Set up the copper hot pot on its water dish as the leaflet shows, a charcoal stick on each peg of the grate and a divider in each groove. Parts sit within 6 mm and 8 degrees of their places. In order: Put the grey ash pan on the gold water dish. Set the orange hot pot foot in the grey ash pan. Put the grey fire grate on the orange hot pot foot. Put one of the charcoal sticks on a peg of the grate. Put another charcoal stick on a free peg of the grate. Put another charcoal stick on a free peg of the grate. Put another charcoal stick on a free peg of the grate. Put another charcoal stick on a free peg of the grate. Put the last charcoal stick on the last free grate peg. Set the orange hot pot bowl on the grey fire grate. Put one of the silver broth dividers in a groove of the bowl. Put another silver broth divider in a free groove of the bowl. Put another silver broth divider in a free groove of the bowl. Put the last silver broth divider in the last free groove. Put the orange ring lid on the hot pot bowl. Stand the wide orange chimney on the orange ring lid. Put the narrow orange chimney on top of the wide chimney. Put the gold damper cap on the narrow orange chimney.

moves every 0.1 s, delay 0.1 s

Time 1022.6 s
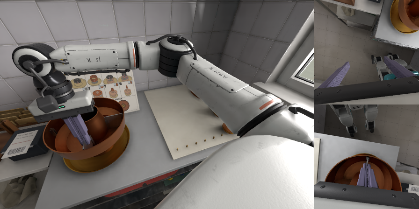C540 R440591307504599490405500468002e511527329 L403562232500600500577500564128e400494157 E460540

hold
R500501500
hold
hold
R500501500500500500514
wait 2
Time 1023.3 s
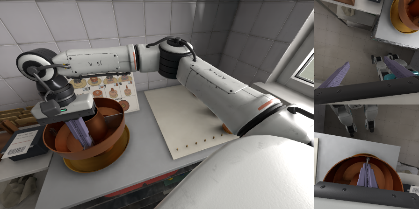C540 R440593307504599490405500468016e511528329 L402562232500600500577500564128e400494157 E460540

R500500500
hold
hold
hold
R500493500
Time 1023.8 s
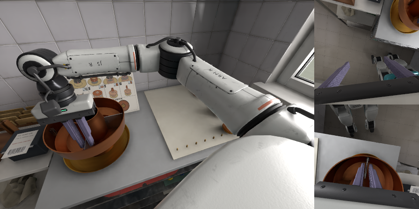C540 R440593307504599490405500468016e511528329 L403562232500600500577500564128e400494157 E460540

R500484500
R500473500
R503467501500500500504
R513470504501500499500
R525479507502500498500
